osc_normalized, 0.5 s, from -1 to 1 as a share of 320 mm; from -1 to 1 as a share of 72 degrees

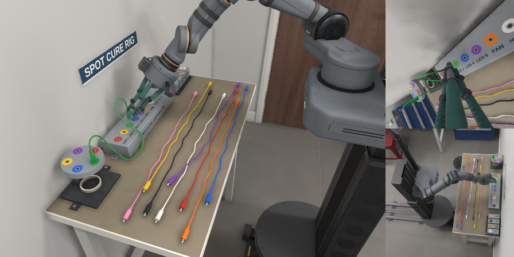R 687 156 106, 55 34 -76, 12 -94 -33, 15. Base. Camera 234 837 632, 26 -75 -61, -95 -32 -1

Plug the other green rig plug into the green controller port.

[0.000, 0.000, -0.002, 0.000, 0.000, 0.000, 0.91, 0.000, 0.000, 0.000]
